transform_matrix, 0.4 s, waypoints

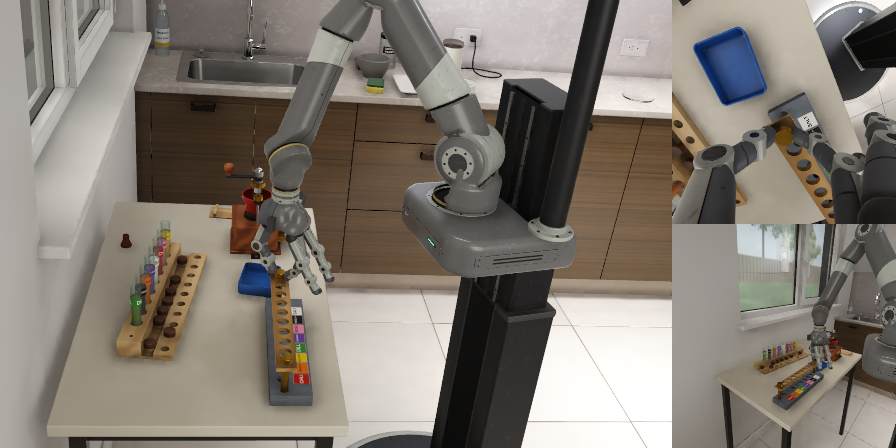R 400 -153 115, 0 0 -100, -71 70 0, 19, tips 0 -22 176, 30 107 171, 0 20 178, -30 105 172. Base. Camera 887 1380 1059, -33 -83 -45, -94 33 9
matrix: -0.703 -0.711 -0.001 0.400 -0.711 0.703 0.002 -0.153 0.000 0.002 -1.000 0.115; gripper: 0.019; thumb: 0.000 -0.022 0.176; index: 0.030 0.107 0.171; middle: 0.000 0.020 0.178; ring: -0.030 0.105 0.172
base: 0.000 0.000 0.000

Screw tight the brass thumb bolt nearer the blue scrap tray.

matrix: -0.999 0.040 0.000 0.401 0.040 0.999 0.004 -0.153 0.000 0.004 -1.000 0.115; gripper: 0.004; thumb: 0.000 -0.011 0.172; index: 0.030 0.100 0.175; middle: 0.000 0.002 0.171; ring: -0.030 0.108 0.170
